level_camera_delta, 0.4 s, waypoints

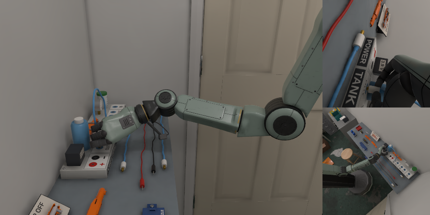R -215 414 744, -78 50 37, -48 -10 -87, 1, tips 21 40 128, 25 68 130, 8 54 76, -14 52 67. Base. Camera 467, 0 37 93, 100 0 0

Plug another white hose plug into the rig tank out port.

R500504501500500500499t505525486i505477486m500500500r500500500 B500500500
